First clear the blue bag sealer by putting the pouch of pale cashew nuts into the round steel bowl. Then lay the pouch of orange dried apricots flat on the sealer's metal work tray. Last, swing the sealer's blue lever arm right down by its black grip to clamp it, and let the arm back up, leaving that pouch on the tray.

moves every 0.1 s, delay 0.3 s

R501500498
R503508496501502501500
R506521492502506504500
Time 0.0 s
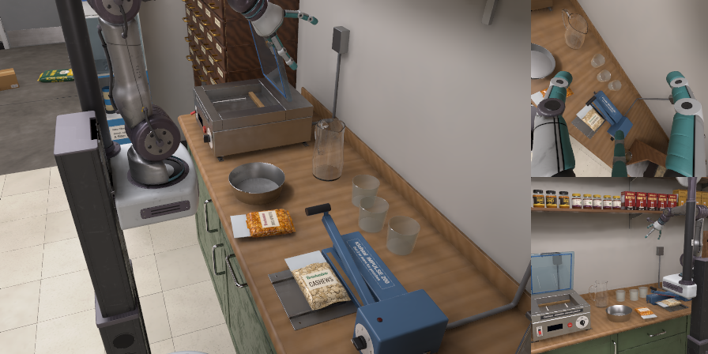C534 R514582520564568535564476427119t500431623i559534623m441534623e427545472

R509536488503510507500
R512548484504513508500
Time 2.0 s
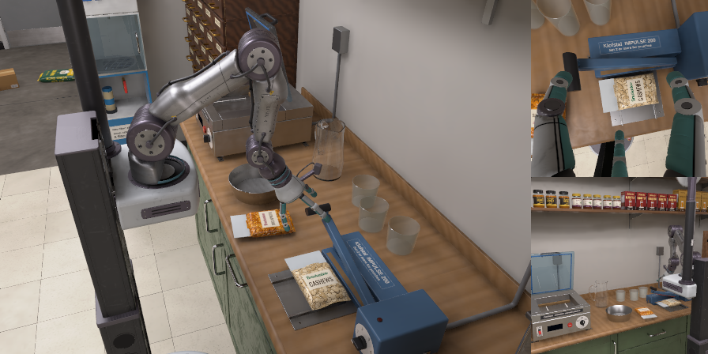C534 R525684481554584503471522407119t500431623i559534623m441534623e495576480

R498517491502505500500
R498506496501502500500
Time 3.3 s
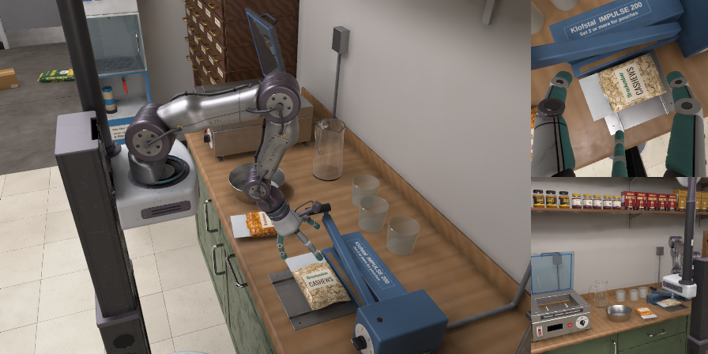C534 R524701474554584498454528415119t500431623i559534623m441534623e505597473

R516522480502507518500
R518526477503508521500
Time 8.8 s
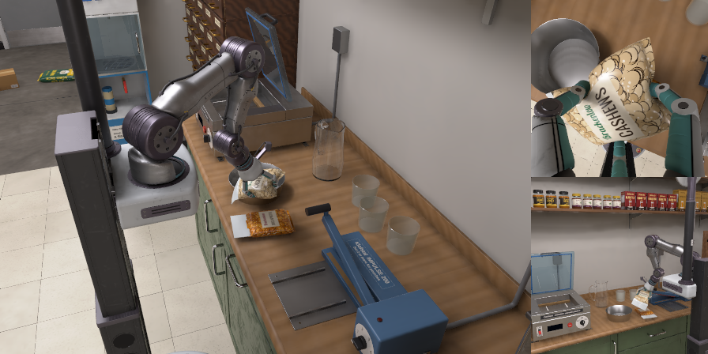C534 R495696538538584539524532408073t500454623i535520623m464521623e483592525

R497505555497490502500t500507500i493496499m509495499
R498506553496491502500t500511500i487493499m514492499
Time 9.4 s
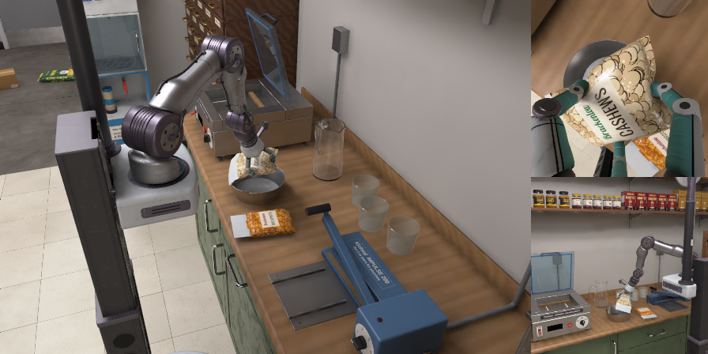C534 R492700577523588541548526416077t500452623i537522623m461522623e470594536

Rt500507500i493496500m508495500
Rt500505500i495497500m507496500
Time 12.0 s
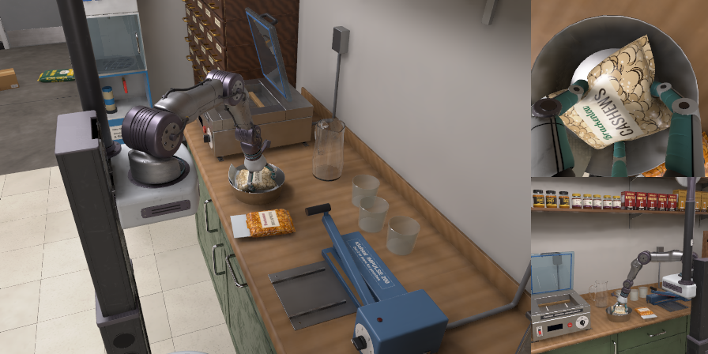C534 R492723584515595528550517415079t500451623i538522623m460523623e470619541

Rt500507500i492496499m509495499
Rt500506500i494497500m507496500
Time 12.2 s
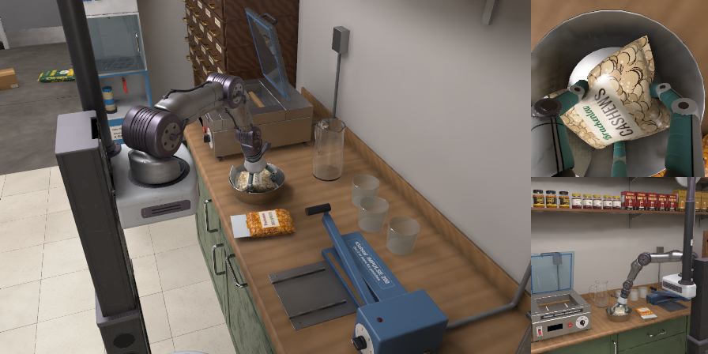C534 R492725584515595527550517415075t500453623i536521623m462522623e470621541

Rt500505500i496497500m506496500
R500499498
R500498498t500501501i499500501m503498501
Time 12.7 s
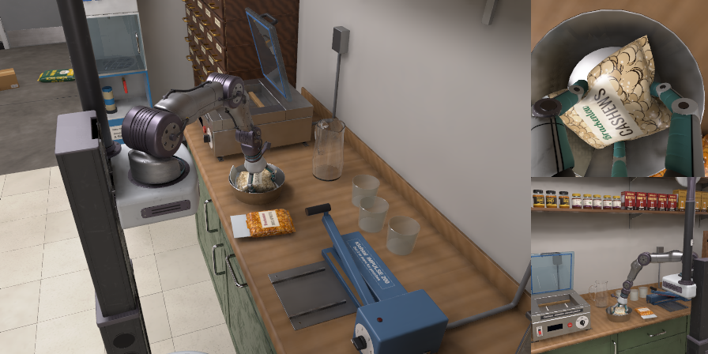C534 R492725584514595527550517415078t500451623i537522623m461523623e470621541

R500483498501499499500t500487500i518510499m483510499
R499474497501496499500t500489498i513508497m486508497
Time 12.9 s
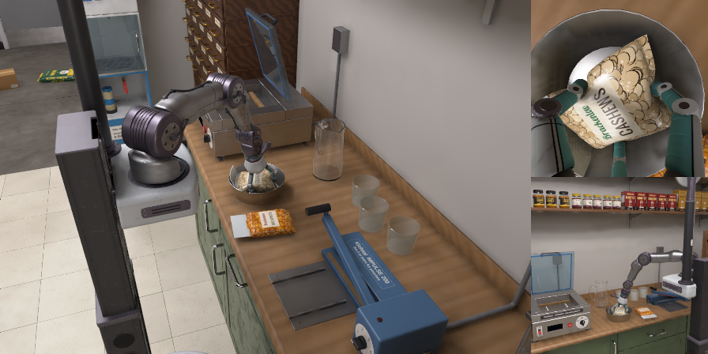C534 R492725584514595527550517415081t500450623i538522624m460523623e470621541

R498465495499493498500t500495499i505503499
R497460491497488497500t500499500m499500500
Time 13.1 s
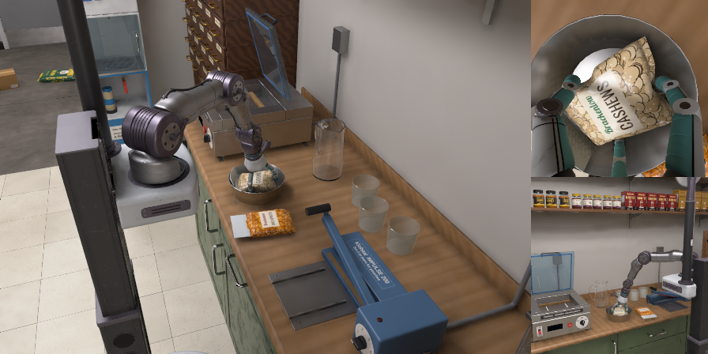C534 R492722584515595527550517415109t500437624i552530625m448530624e470619541

R495460485496483496500t500501500m502499501
R491472473495476494500
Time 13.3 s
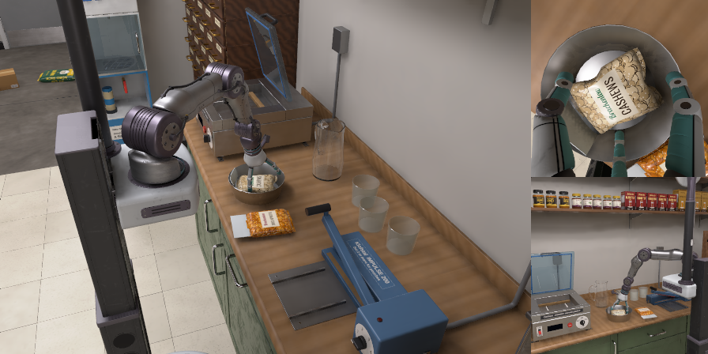C534 R492716583515595528553516417119t500431623i560534623m439535623e470614541

R488487461493469492500
R487496454492465491500
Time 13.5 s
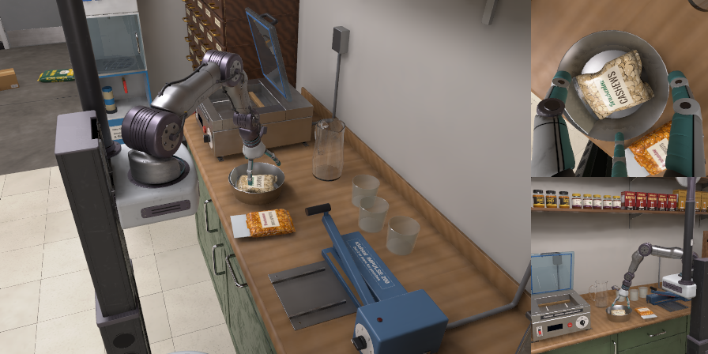C534 R491707581515595527562513423119t500431623i560535623m438536622e469605540

R486500452492463491500
R485502451492463491500
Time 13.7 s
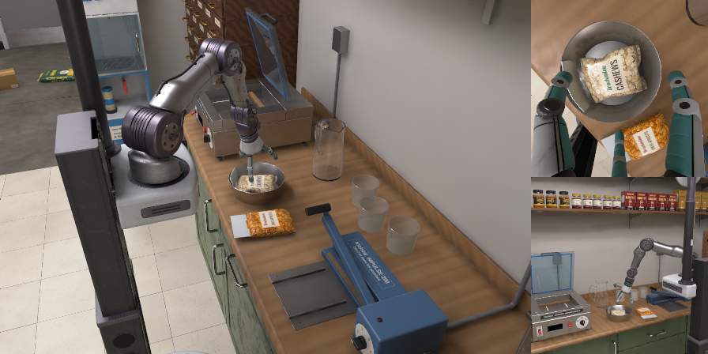C534 R489703577515595527573508432119t500432623i560535623m439535623e469597538

R486503451492463492500
R486503452492464492500
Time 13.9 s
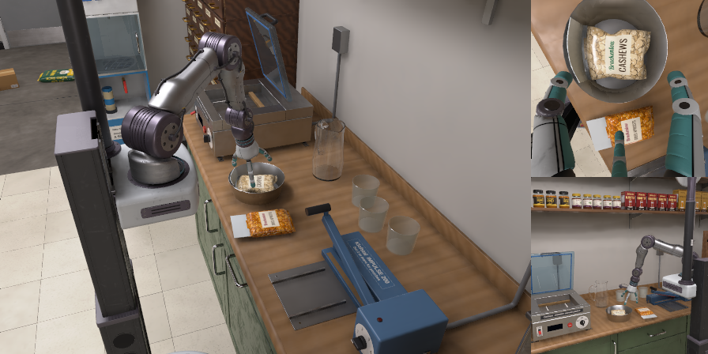C534 R485701565514596525591497459119t500432623i560535623m440535623e469592536

R487503454492466493500
R490502463494473494500
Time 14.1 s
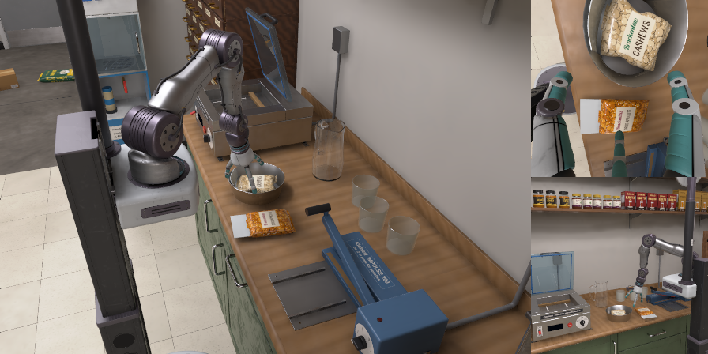C534 R482702555514596524598489486119t500432623i560535623m440535623e470590534

R494501474496481496500
R497500485497489498500
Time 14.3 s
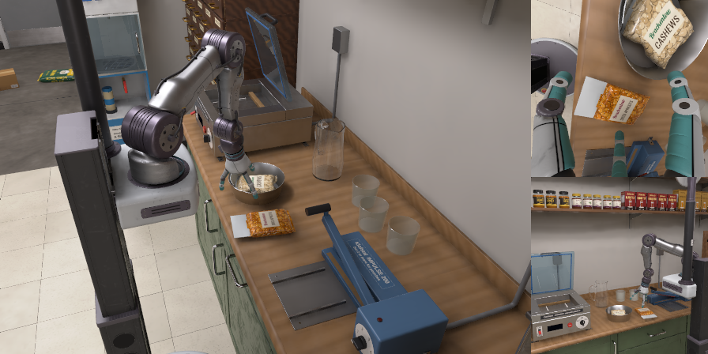C534 R479702547514596522598484507119t500432623i560535623m440535623e472590533

hold
hold
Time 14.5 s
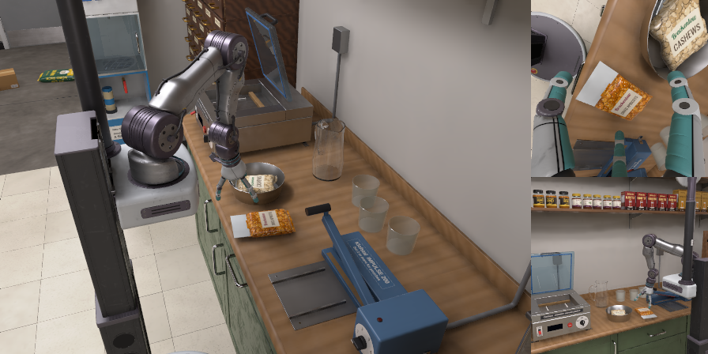C534 R476703538514597521593479532119t500432623i560535623m440535623e473590532

hold
R511505498497492499500
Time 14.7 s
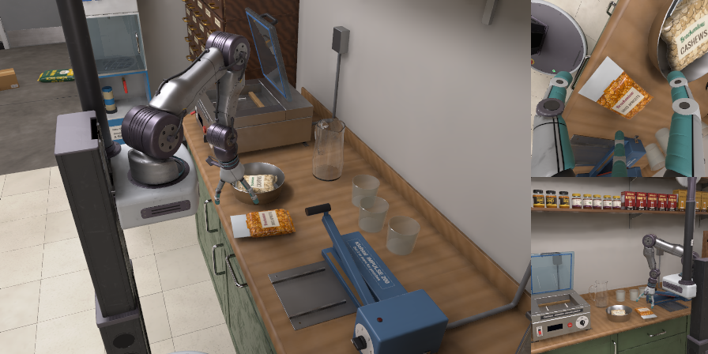C534 R476703535514597520590479538119t500432623i560535623m440535623e474591532

R522511497494482497500
R531516496492474497500
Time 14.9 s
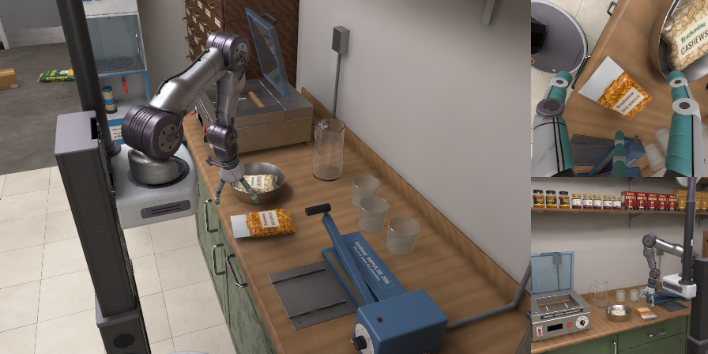C534 R476703535514597520590479538119t500432623i560535623m440535623e474591532

R537519495491469497500
R541520495491466497500
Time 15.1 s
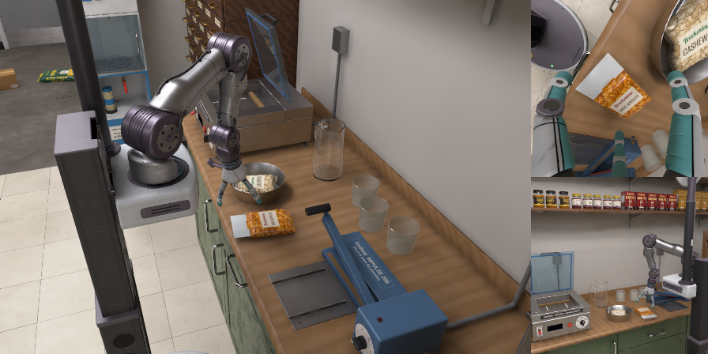C534 R479704535514597518586479546119t500432623i560535623m440535623e475591531

R540521495491466499500
R534525495492471501500
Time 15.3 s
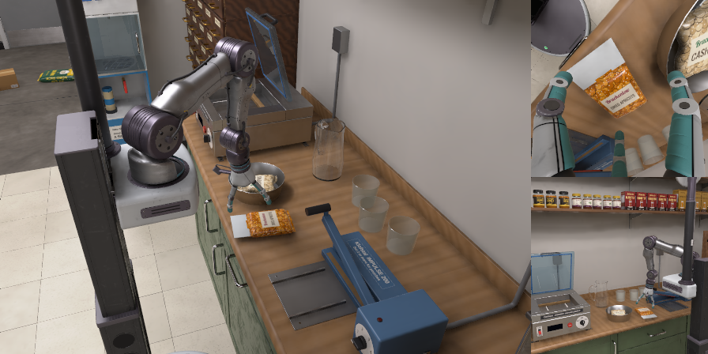C534 R485708535513598514574481565119t500432623i560535623m440535623e480594529

R526528495493478503500
R515529497495487504500
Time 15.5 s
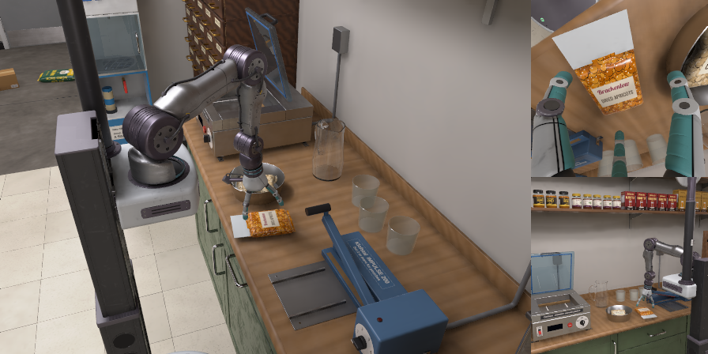C534 R494713534511599510554485583119t500432623i560535623m440535623e485598526

R505527499496495504500
R500522499498500503500
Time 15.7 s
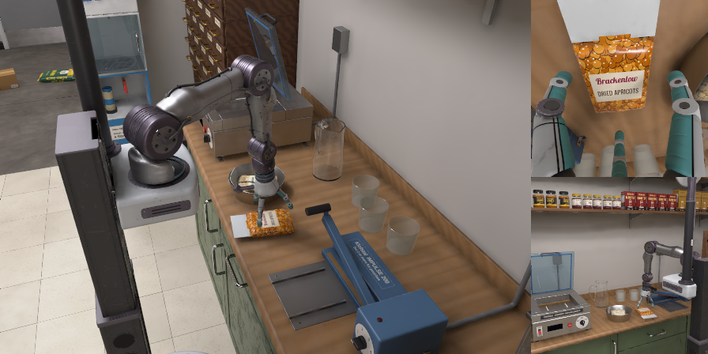C534 R501719533507600506537492593119t500432623i560535623m440535623e489604524

R499517499
R499510498500500500500i498499500
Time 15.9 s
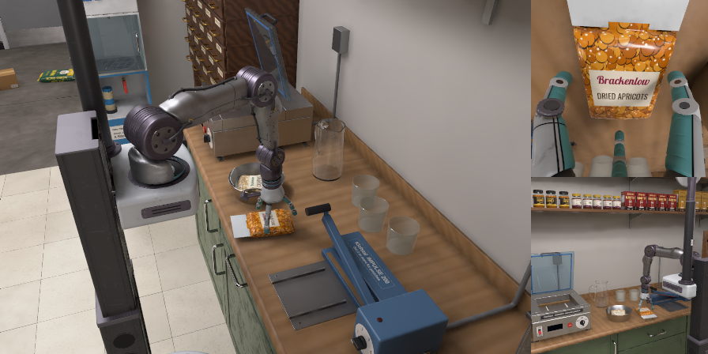C534 R503726533503600503530496595119t500432623i560535623m440535623e492611522

hold
Ri496498501
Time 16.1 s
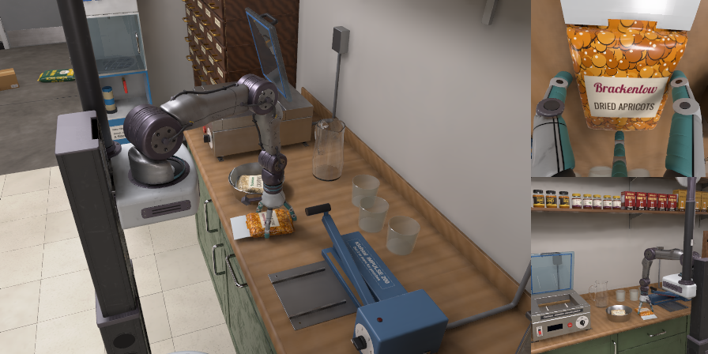C534 R503730533502600501530499595119t500432623i561535623m440535623e492616523

hold
Ri496497502
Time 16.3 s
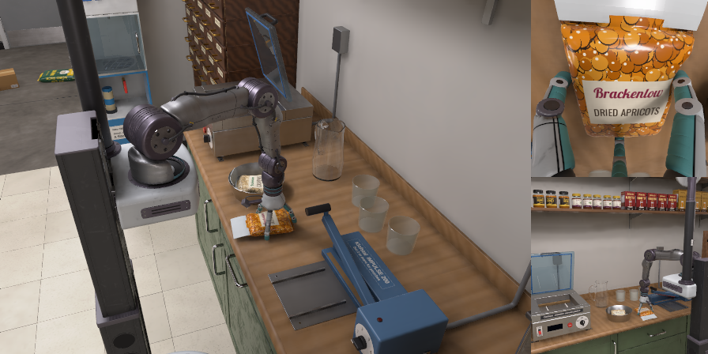C534 R503731533501600501530499595119t500432623i562536622m440535623e492618523

hold
Rt500505500i491495502m506497500
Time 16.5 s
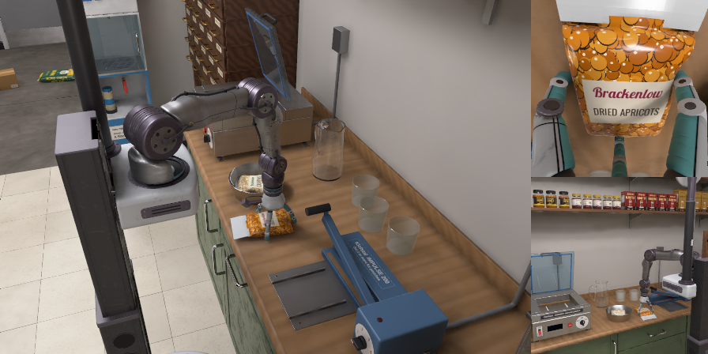C534 R503732533501600501530499595119t500432623i562536622m440535623e492619523

Rt500512500i487492501m511494500
Rt500512500m510494500
Rt500509500i493496502m510494500
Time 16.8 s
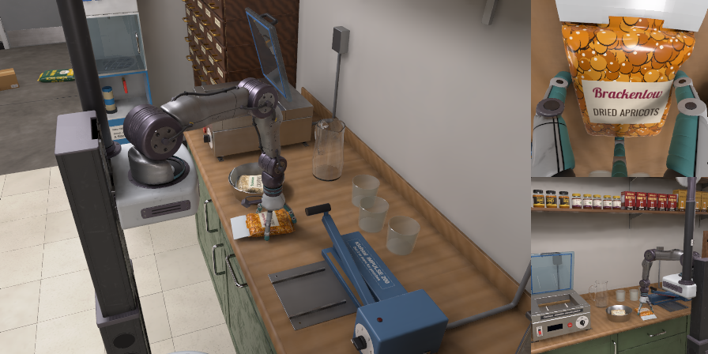C534 R503732533501600501530499595119t500432623i561535622m440535623e492619523

R500500498t500506500i499499502m511494500
Rt500506500m505497500
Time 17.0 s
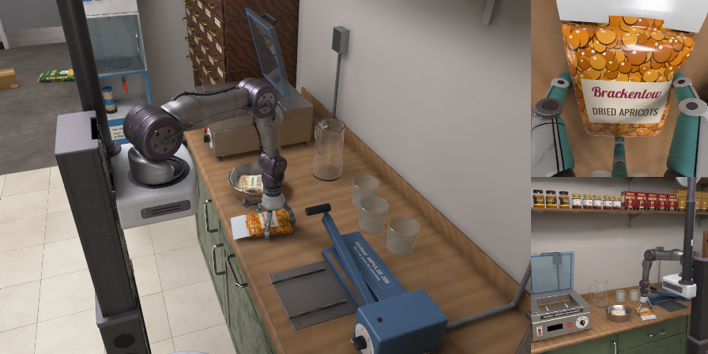C534 R503732533501600501530499595116t500437623i558533622m445532623e492619523

Rt500506500m501499501
Rt500504500i495497502m503498501
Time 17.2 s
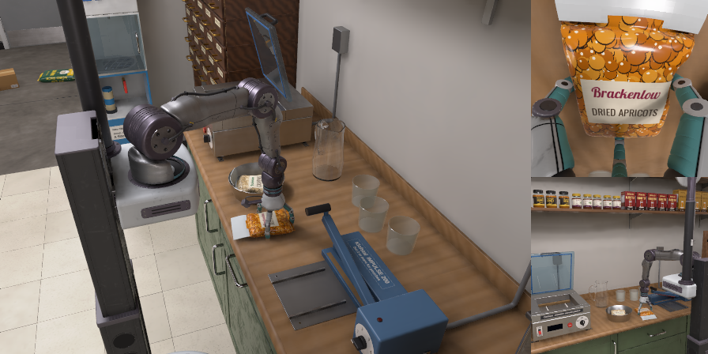C534 R503732533501600501530499595109t500442623i556533621m448530623e492619523

Rt500499501i488493504m510494501
Rt500504502i482489505m518490501
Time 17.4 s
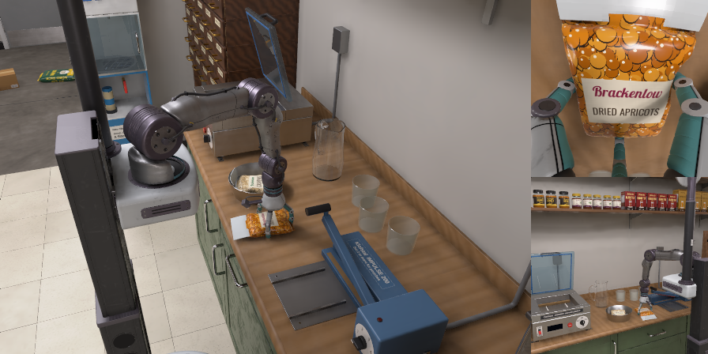C534 R503732533501600501530499595106t500445623i559534621m452528622e492619523

Rt500509502i478487505m520488500
Rt500511501i479488504
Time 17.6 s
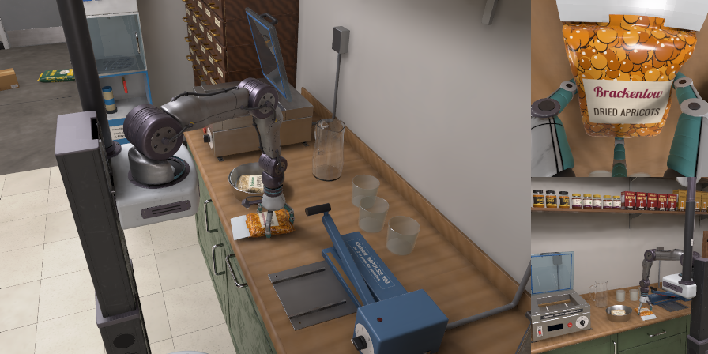C534 R503732533501600501530499595106t500447623i559534621m450529623e492619523

R499499498i480488502m515492499
R499492498501500499500t500509500i480488502
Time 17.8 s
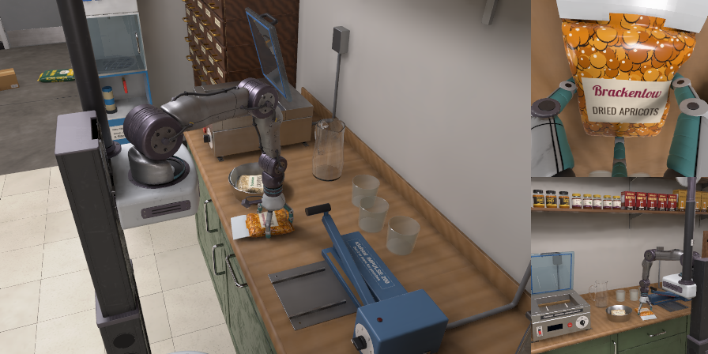C534 R503732533501600501530499595104t500444623i558533622m454527623e492619523

R500483497502501498500t500509499i480489501m513492498
R501471492503506497500t500510499i481489500m514492498
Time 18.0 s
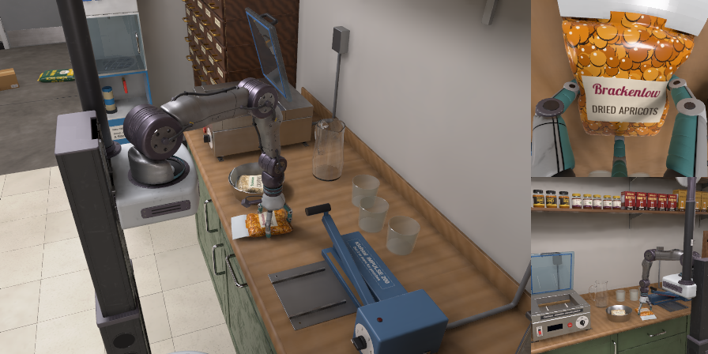C534 R503732533501600501530499595093t500449625i554531624m461523624e492619523

R500463485504512496500t500510499i481489500m514492498
R499463478505520496500t500511499i481489499m515492497
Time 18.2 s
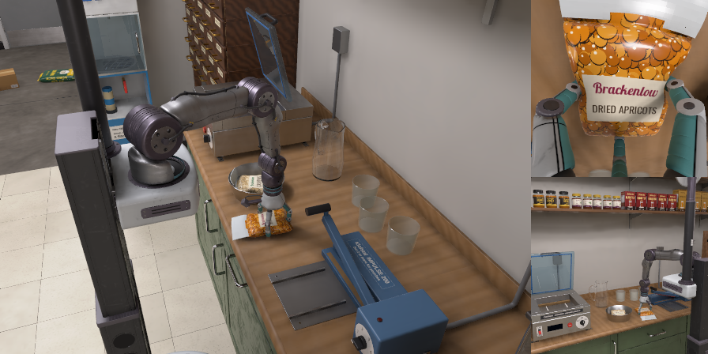C534 R503731533501600501530499595089t500450625i551530624m462522624e492617523

R500469473506529496500t500511499
R501482470507536497500t500509499i484491499m512493498
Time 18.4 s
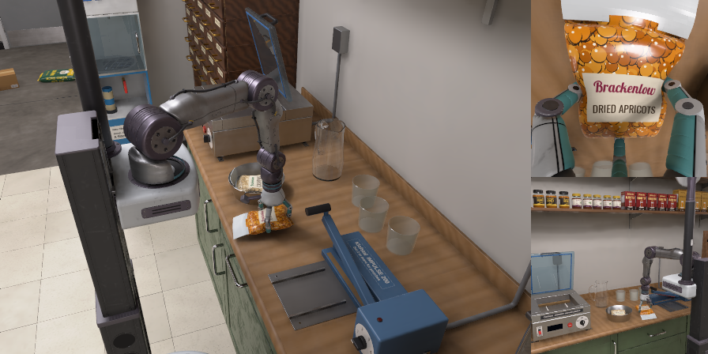C534 R503725532504600503534496594084t500452624i548528624m464521623e492611522

R501494468507540499500t500506499i488493499m508495499
R501499467507542500500t500504500i491495500m506496500
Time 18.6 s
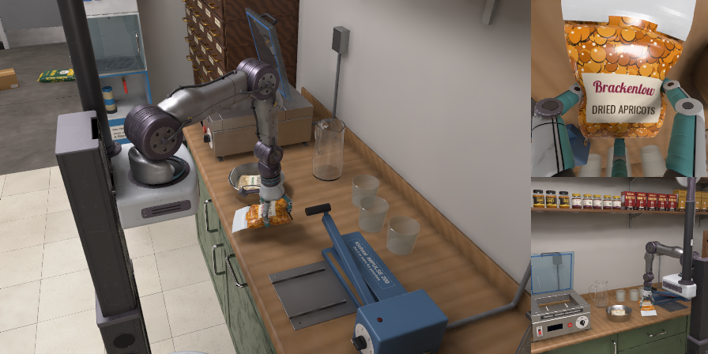C534 R503719529507600505542492590081t500453624i547527624m465520623e493603519

R501500467508542499500t500503500i492495500m505497500
R501500467508541499500t500503500i492496500m504498500
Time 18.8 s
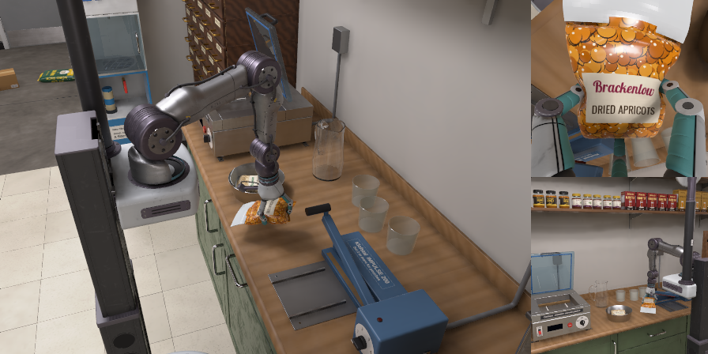C534 R504713524512599508562486577078t500454623i545526624m466520622e494598515

R500500466508541499500t500503500i493496501m504498500
R500500466509542499500t500503500i493496501m504498500
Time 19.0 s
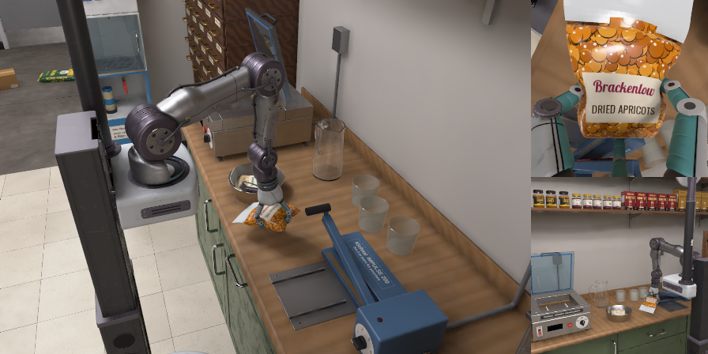C534 R504712515516598509587482546081t500453623i547527623m465520623e497598510

R501500467509542498500m504498500
R501499467510541498500t500503500i493496501m504498500
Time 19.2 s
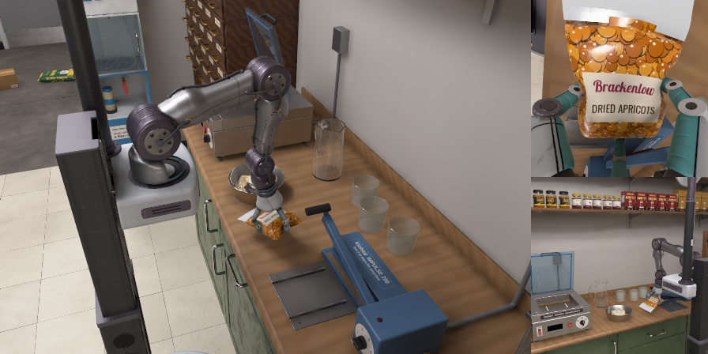C534 R504712510519598509595479524083t500452623i548528623m464521623e500599506

R501499467510541497500
R500500467510541497500t500505501i491495501m506497500
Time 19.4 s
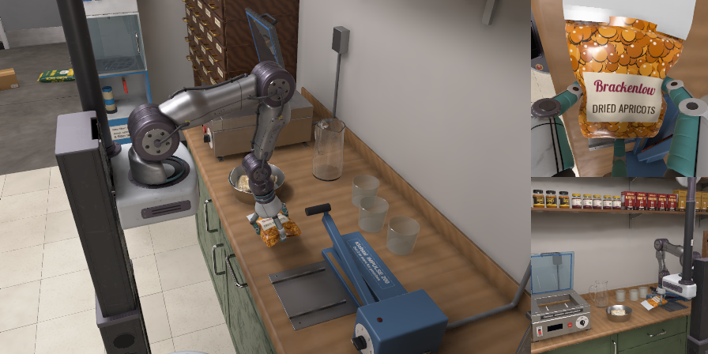C534 R504712504522597509597478492086t500451623i549528623m463521623e502601500

R500500466510540498500t500508500i487492501m510494499
R503501466509539499500t500510500i485491501m512493499
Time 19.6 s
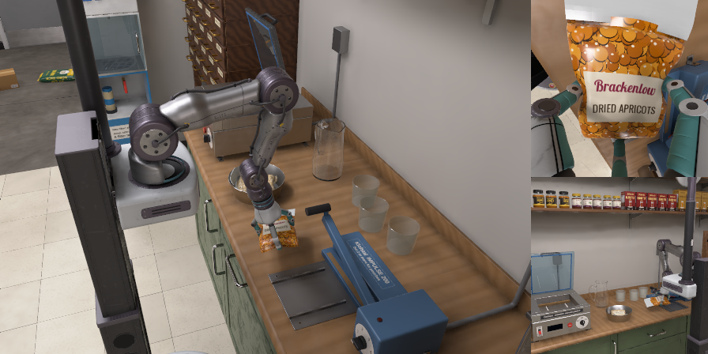C534 R505712495527596507586479454087t500450623i550529623m463522623e504602494

R506503465508537501500t500511499i484491500m513493498
R510505465507533505500t500508500i486492501m510494499
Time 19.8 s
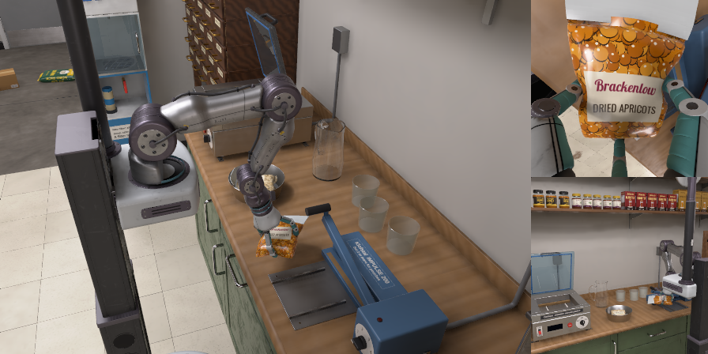C534 R505712489531595505567482428087t500450623i550529623m462522623e506604488

R513507466505528509500t500506500i489494500m507496499
R515509467504524512500t500504501i491495501m505497500
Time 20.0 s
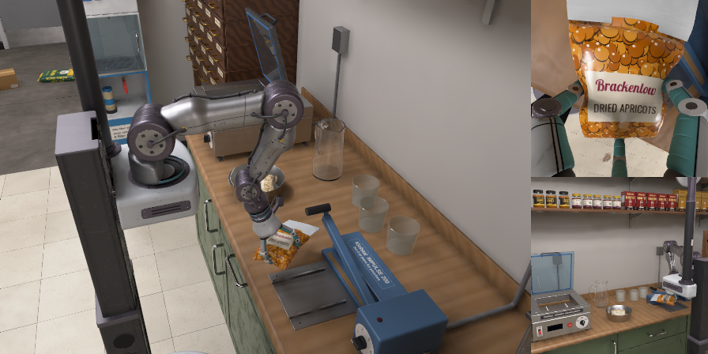C534 R505712483533594503549486414085t500451623i549528623m464521623e507605481

R516509469504521512500t500503500i492496501m504498500
R514508474503517511500t500503500i493496501m504498500
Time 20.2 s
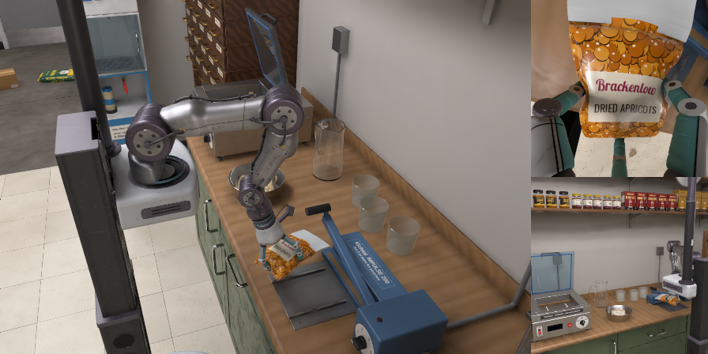C534 R508714475530595499519493402081t500453623i547527623m465520623e507605474

R510506480502513508500m504498500
R504502489501507504500t500503500i493496501
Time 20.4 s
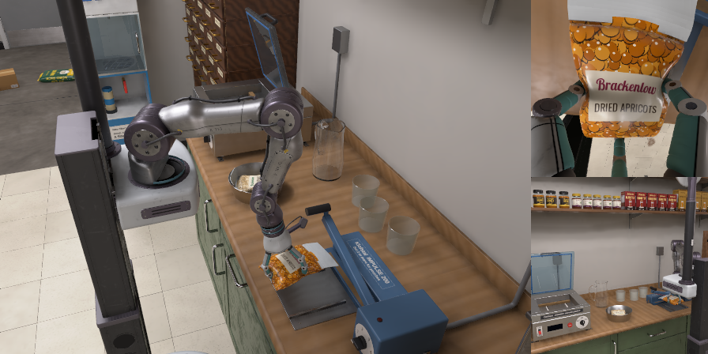C534 R510716469524597498505497400082t500452623i547527623m465520623e507604468

R500500496m504498500
Rt500505500i491495500m506497499
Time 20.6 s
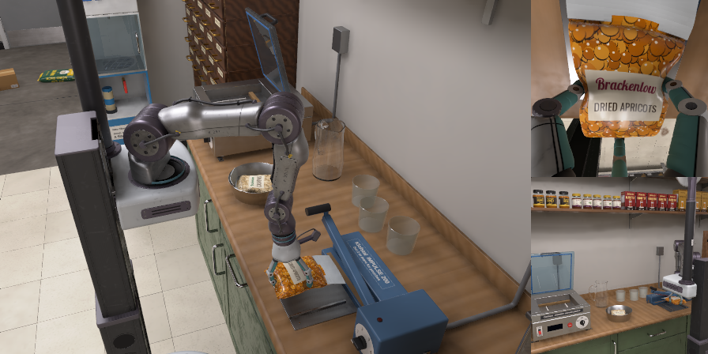C534 R514719462512599498487499401086t500451623i549528623m463521623e506604463

R499499500t500508500i487493501m509495499
Rt500510500i485491501m512493499
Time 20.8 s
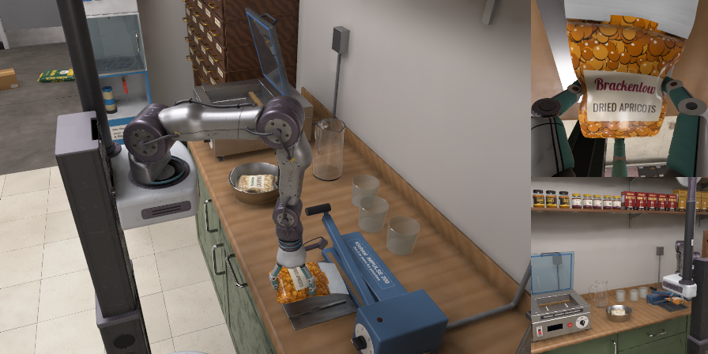C534 R516719460509600498481500402086t500450623i549528623m463522623e506605461

Rt500509500i486492501m510494499
R499499500500500500500t500506500i489493500m508495499
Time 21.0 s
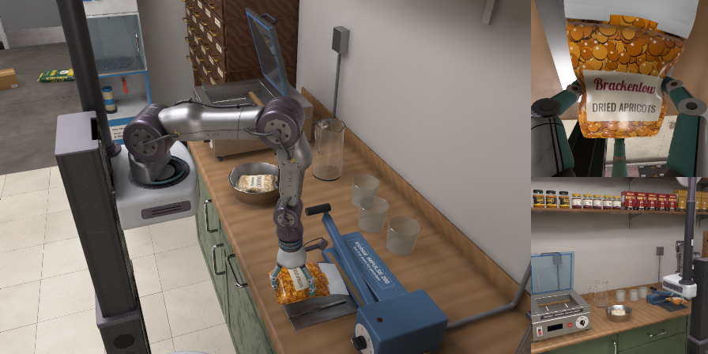C534 R516720459508600498481500402087t500450623i549528623m462522623e506605461

R498499501t500504500i491495500m506497499
Ri492496500m504497500
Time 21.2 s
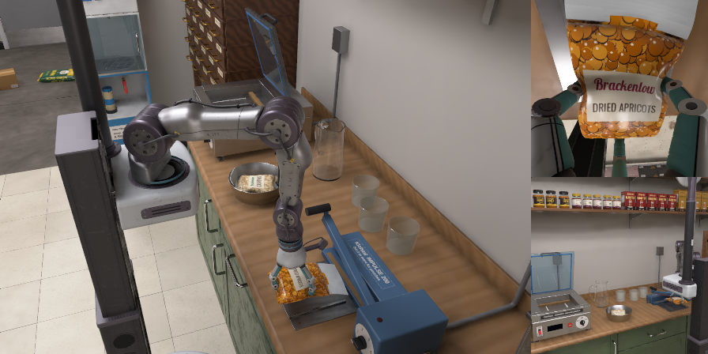C534 R516719459508600498481500402084t500452623i548528623m464521623e506605461

Rt500503500i493496501m504498500
Ri493496501m504498500
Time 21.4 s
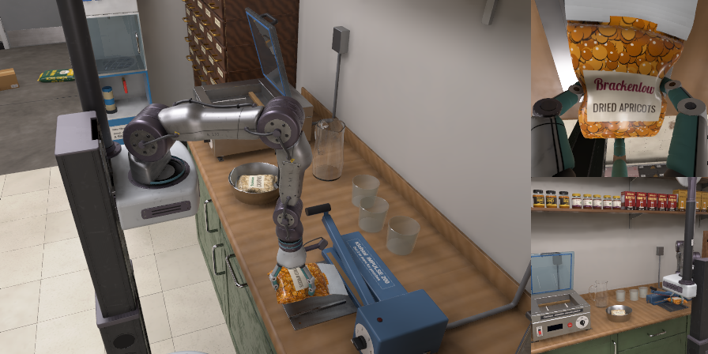C534 R516719459508600498481500402082t500452623i547527623m465520623e506605461

Rt500503500m504498500
Ri493496501
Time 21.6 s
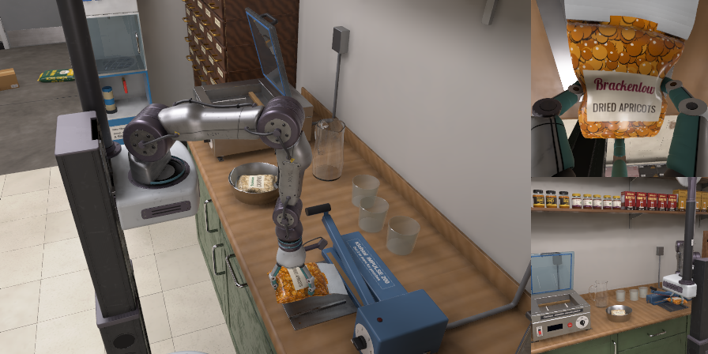C534 R515719460508600498481500402084t500451623i548528623m464521623e506605461

R500499500
R506501502500500501500t500505500i491495501m506496500
R513503504501500503500t500508500i488493501m509495499
R516505506501500504500t500509500i486492501m510494499
